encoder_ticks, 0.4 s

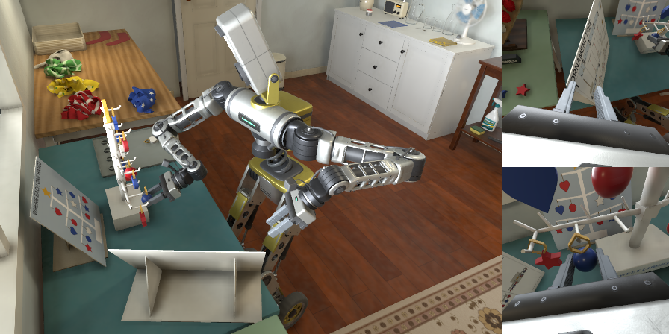R joints 52 33 -89 120 -12 -104 -82, 464 -141 146, 86 -29 -42, -32 -95 0, 40. L joints 88 120 -76 133 -65 57 153, 320 365 317, 59 -37 -72, -58 -81 -5, 36. Torso joints 377. Base. Camera 833 878 1026, -52 -62 -58, -78 63 2
2643,2423,1031,3417,1917,864,1115,40,3054,3416,1185,3560,1309,2698,3793,36,377,0,0,2048

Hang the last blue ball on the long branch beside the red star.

2648,2424,1042,3351,1929,927,1119,36,3054,3416,1184,3560,1309,2698,3793,36,377,0,0,2048
